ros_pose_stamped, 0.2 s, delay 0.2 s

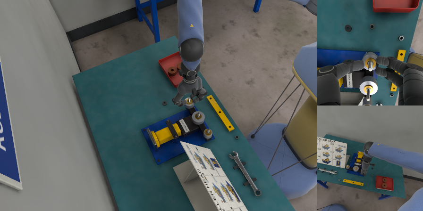R 627 -244 97, 0 0 -100, -100 -6 0, 27, tips 0 -26 159, 15 24 161, -15 24 161. Base. Camera 909 352 1182, -11 -50 -86, -93 35 -8
pose: {position: {x: 0.6273, y: -0.2437, z: 0.0968}, orientation: {x: -0.730, y: 0.684, z: 0.000, w: 0.002}}
gripper: {position: 0.0267}
thumb: {thumb_x: 0.0000, thumb_y: -0.0257, thumb_z: 0.1586}
index: {index_x: 0.0152, index_y: 0.0236, index_z: 0.1607}
middle: {middle_x: -0.0152, middle_y: 0.0235, middle_z: 0.1606}
base: {forward: 0.0000, left: 0.0000, turn_left: 0.000}

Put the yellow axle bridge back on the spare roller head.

pose: {position: {x: 0.6278, y: -0.2438, z: 0.1177}, orientation: {x: -0.729, y: 0.684, z: 0.000, w: 0.002}}
gripper: {position: 0.0394}
thumb: {thumb_x: 0.0000, thumb_y: -0.0322, thumb_z: 0.1585}
index: {index_x: 0.0152, index_y: 0.0307, index_z: 0.1597}
middle: {middle_x: -0.0152, middle_y: 0.0306, middle_z: 0.1596}
